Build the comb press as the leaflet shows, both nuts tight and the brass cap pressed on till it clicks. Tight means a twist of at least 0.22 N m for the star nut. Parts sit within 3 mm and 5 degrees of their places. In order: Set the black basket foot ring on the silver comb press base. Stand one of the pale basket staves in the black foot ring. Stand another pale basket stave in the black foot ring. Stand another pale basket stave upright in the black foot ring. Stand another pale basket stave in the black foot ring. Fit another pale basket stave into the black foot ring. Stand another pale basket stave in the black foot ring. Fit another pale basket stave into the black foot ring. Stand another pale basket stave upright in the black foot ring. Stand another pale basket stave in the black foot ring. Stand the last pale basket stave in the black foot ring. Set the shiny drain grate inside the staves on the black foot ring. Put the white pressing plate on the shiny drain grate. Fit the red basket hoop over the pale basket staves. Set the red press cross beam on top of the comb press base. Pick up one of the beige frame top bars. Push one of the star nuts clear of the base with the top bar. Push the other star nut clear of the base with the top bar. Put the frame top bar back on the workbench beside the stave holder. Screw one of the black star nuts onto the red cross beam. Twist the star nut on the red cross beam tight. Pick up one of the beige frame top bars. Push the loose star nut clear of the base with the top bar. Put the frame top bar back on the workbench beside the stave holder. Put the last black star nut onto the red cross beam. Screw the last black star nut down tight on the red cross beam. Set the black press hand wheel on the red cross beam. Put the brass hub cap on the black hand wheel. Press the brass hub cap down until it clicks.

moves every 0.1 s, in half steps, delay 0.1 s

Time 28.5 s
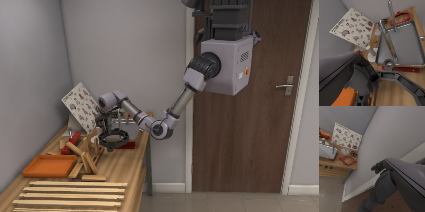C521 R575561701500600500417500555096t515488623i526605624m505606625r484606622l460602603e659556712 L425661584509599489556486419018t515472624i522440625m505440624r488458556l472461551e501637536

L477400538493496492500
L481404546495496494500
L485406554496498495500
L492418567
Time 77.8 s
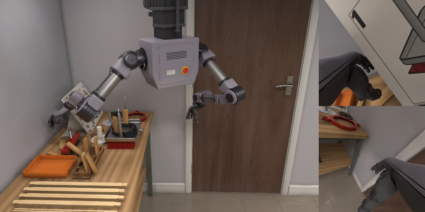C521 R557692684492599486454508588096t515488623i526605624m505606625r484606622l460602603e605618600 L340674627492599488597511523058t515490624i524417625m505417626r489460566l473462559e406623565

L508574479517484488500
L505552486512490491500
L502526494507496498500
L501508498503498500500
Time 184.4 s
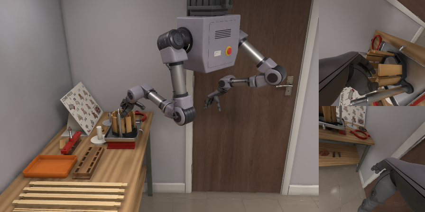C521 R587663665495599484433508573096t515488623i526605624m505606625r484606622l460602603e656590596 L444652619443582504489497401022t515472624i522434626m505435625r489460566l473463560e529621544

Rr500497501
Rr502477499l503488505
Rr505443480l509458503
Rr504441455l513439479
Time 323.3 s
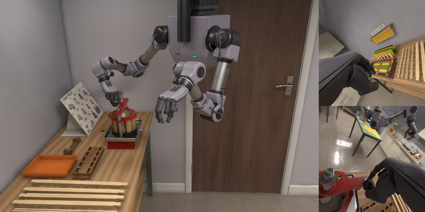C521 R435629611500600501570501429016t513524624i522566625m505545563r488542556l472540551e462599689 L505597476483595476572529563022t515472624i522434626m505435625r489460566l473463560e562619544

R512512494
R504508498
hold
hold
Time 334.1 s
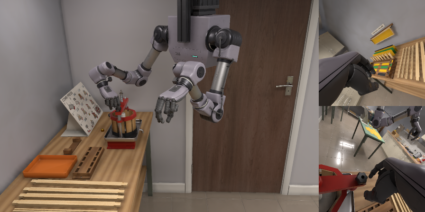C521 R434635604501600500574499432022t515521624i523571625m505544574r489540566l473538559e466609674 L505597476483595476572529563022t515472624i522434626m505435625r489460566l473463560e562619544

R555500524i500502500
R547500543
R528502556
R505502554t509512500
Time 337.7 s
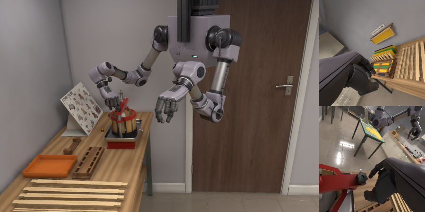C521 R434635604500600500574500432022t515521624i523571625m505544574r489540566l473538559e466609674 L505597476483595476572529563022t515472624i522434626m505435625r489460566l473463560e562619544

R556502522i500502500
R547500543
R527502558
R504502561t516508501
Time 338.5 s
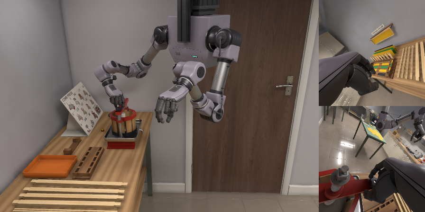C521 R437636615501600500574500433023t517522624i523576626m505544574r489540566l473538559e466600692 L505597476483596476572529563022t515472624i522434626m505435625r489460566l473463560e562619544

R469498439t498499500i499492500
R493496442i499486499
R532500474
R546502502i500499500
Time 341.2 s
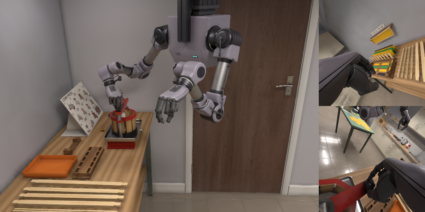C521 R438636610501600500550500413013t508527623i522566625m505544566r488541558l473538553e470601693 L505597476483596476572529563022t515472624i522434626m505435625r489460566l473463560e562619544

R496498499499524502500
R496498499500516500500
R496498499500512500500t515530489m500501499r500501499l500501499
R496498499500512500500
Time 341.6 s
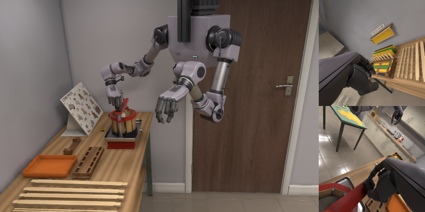C521 R438636610501600500538500407013t508527623i522566625m505544564r488542557l473539552e471599697 L505597476483596476572529563022t515472624i522434626m505435625r489460566l473463560e562619544

R496498499499512502500
R496498499499514502500
R496498499502514501500t517530489
R496498499502512501500
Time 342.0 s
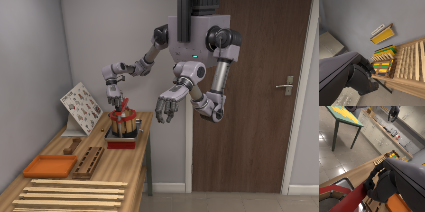C521 R438636610501600500531499405013t508527623i522566625m505545563r488542556l472540551e471598699 L505597476483596476572529563022t515472624i522434626m505435625r489460566l473463560e562619544

R496500499499512502500
R496500502499514502500
R500500500500496500500
R498500499t518531488i498471487r500501500
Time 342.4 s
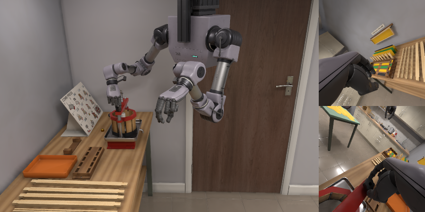C521 R438636610500600500526500403014t509527623i522566625m505545563r488542556l472540551e472597700 L505597476483596476572529563022t515472624i522434626m505435625r489460566l473463560e562619544

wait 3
R500498500t509516496i498484495
Rt499500500i500499500
R500498500t500499500i500501500
hold
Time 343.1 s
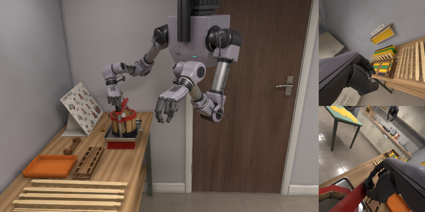C521 R438636610501600500530500405015t510526624i522566625m505545563r488543556l472540551e472598699 L505597476483596476572529563022t515472624i522434626m505435625r489460566l473463560e562619544

Rt502500500i500500499
Rt501499500i500500499
Rt501495500i500504500m500500501
R500498500t504491500i501509501m500499505r500498504l500499504
R500492500t504491500i501511501m500500506r500499505
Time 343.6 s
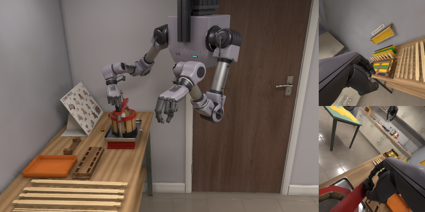C521 R438636610500600500529500404019t510523624i522569625m505545563r488543556l472540551e472598699 L505597476483595476572529563022t515472624i522434626m505435625r489460566l473463560e562619544

R499484502t503495500i500506500m500500506r500499505l500499505
R489472504502504497500i500501500m500500506r500499505l500499504
R476466509503506492500t501500500m500499505r500499504l500499504
R454474521504512488500t501501500i500499500r500499504
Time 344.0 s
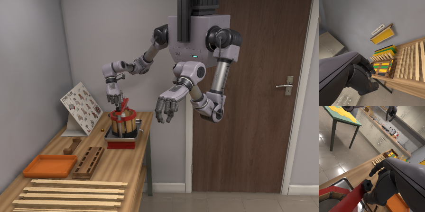C521 R438633610501600500529500404032t514515624i523579626m505544570r488542561l473539556e469594701 L505597476483595476572529563022t515472624i522434626m505435625r489460566l473463560e562619544

R440492533506516485500r500499502
R441520541510516483500
R452548544510514483500
R471570538509512484500
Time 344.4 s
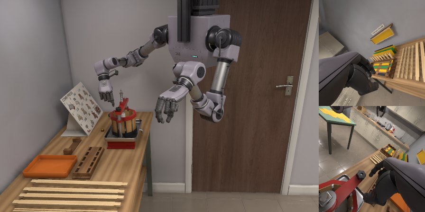C521 R428629615510599504520502402030t515515624i523578626m505543574r489540566l473538559e460583704 L505597476482596476572529563022t515472624i522434626m505435625r489460566l473463560e562619544

R484574531508510489500
R494564521507508490500
R499542512505506494500
R498522506
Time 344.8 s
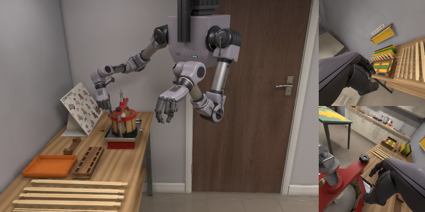C521 R423643623521597509512506401030t515515624i523578626m505543574r489540566l473538559e464591700 L505597476483595476572529563022t515472624i522434626m505435625r489460566l473463560e562619544

hold
hold
hold
B501499500
B506493500
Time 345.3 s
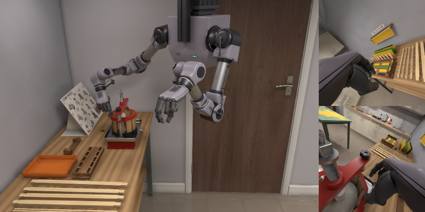C521 R423647624523597510510507401030t515515624i523578626m505543574r489540566l473538559e465593699 L505597476483595476572529563022t515472624i522434626m505435625r489460566l473463560e562619544

B516482500
R496498499 B526470500
B533463500
B532463500
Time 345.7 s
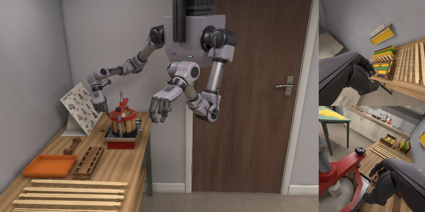C521 R415648625523597510510507401030t515515624i523578626m505543574r489540566l473538559e456593700 L497597477483595476572529563022t515472624i522434626m505435625r489460566l473463560e554619545

B526470500
B516482500
hold
hold
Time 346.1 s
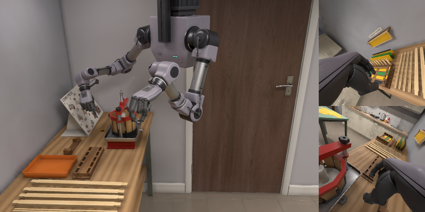C521 R397647627523597510510508401030t515515624i523578626m505543574r489540566l473538559e439593702 L479597480482595476572529563022t515472624i522434626m505435625r489460566l473463560e537619547

hold
hold
hold
hold
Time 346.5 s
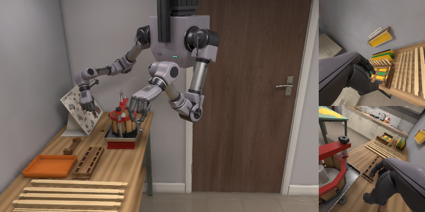C521 R398648627523597510510507401030t515515624i523578626m505543574r489540566l473538559e440593702 L480597479483596476572529563022t515472624i522434626m505435625r489460566l473463560e537619547

R502516504501502496500
R504538511502502491500
R508566519501504486500
R514590525503506480500
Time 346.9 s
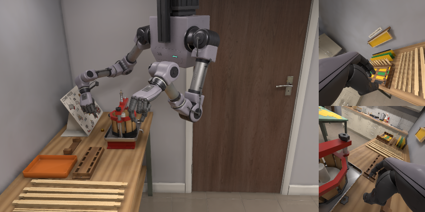C521 R398651628526596510510508401030t515515624i523578626m505543574r489540566l473538559e441596701 L480597479483595476572529563022t515472624i522434626m505435625r489460566l473463560e537619547

R518604529502508477500
R521606528504508478500
R523602530506508479500
R525598526506508479500
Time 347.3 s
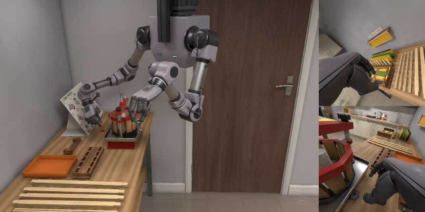C521 R403674635544589510505508400030t515515624i523578626m505543574r489540566l473538559e445605692 L480597480483595476572529563022t515472624i522434626m505435625r489460566l473463560e537619547

R523572520504508485500
R519550514503506490500
R510524507
hold
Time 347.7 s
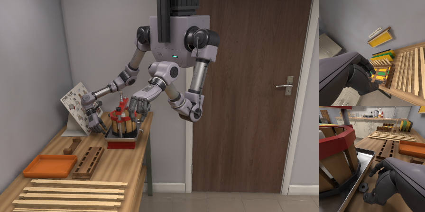C521 R408688638554584509501510401030t515515624i523578626m505543574r489540566l473538559e447610683 L480597479483595476572529563022t515472624i522434626m505435625r489460566l473463560e537619547

hold
hold
R506506502500498500500t500501500i500498500
R510514503500496500500t500505500i500495500
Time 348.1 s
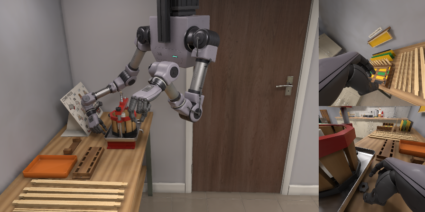C521 R408688638554584509501510401030t515515624i523578626m505543574r489540566l473538559e447610683 L480597479483595476572529563022t515472624i522434626m505435625r489460566l473463560e537619547

R516524502500494500500t500508500i499492500
R517528500500494500500t500511500i499490500
R517526500t500502500i500497499
R512518501500496500500t501512498i499488497m500500498r500500498l500500499
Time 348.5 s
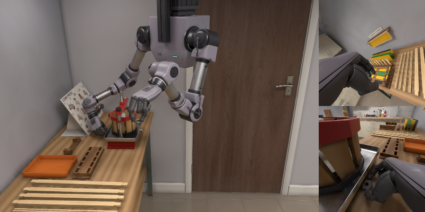C521 R412693639553584511505510401017t515524624i522568626m505543574r489540566l473538559e448612680 L480597479483595476572529563022t515472624i522434626m505435625r489460566l473463560e537619547

R506510502t501515496i499484495m500500497r500500497l500500497
R501504498t501516496i499485496m500500497r500500497
Ri499487496m500500497r500500497
R500500500t501504500i500497500m500500497r500500497l500500498
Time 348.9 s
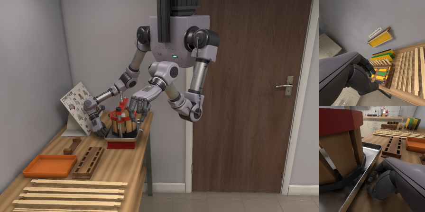C521 R413695639553584512507510401000t516538621i521553621m505543571r489540563l473538556e448612678 L480597479483595476572529563022t515472624i522434626m505435625r489460566l473463560e537619547

Rt500501501m500500497r500500497l500500498
Rt499489504i501513505m500500505r500500505l500500504
Ri501512504
Rl500500504
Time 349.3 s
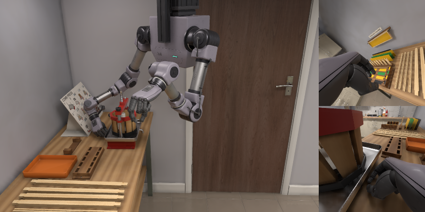C521 R413695639553584512507510401002t516534623i522559624m505543571r489540563l473538557e448612678 L480597479483595476572529563022t515472624i522434626m505435625r489460566l473463560e537619547

R496498499
R482496494t500495500i500504500
R462492487t500495500i500505500
R444490481
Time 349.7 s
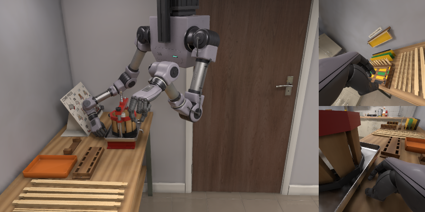C521 R410695638553584512506510401013t515527624i522566626m505544574r489540566l473538560e447612677 L480597479483595476572529563022t515472624i522434626m505435625r489460566l473463560e537619547

R437490480
R450494483
R471496488
hold
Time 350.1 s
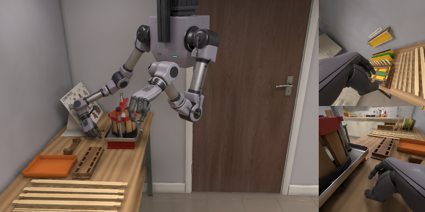C521 R399693635553584512506510401017t515524624i522569626m505544574r489540566l473538560e437609666 L479597479482595476572529563022t515472624i522434626m505435625r489460566l473463560e537619547

R497500500
hold
hold
R498494499
R500486500
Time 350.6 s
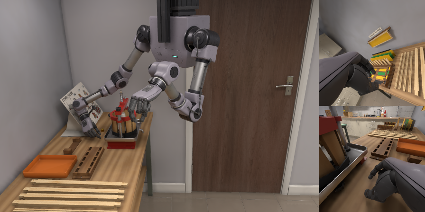C521 R398693634553584512507510401017t515524624i522569626m505544574r489540566l473538560e435608664 L480597479483595476572529563022t515472624i522434626m505435625r489460566l473463560e537619547

R499482502
R500482500
hold
R502496501
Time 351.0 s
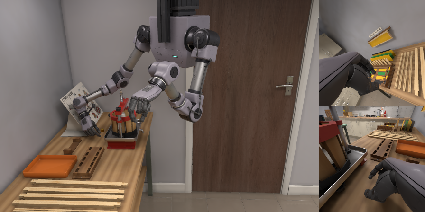C521 R398690635553584512507510401017t515524624i522569626m505544574r489540566l473538560e437609668 L480597479482596476572529563022t515472624i522434626m505435625r489460566l473463560e537619547

hold
hold
hold
Rt500496501i500505501m500500504
Rt500485502i501515502m500502521
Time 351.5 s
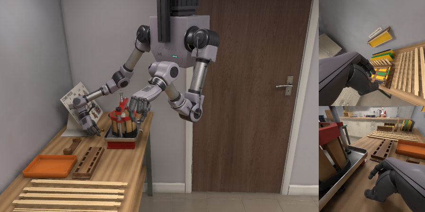C521 R398689635553584512507510401017t515524625i522569626m505543574r489540566l473538560e437609668 L480597479483595476572529563022t515472624i522434626m505435625r489460566l473463560e537619547

Rt500475501i503529501m500522542
Rt500471498i503529498m500555544
Rt500478497m500553528
Rt500487497i501508497m500539508
